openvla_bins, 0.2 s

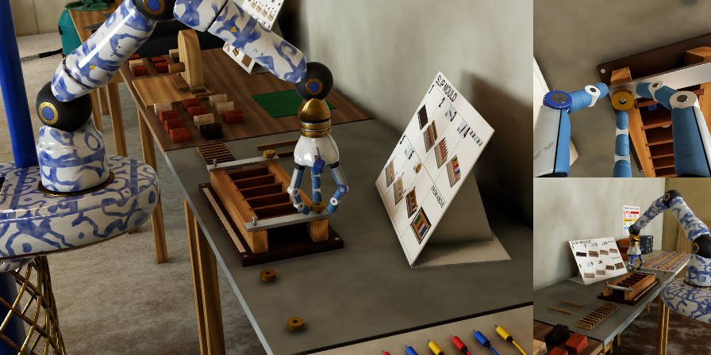R 103 52 1707, 6 93 37, -87 -14 48, 42, tips 0 -29 146, 25 14 146, -25 15 147. Base. Camera 1638, -7 -93 -37

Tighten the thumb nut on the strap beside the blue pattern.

128 128 128 127 127 128 74 128 129 128 127 128 128 129 127 128 128 128 128
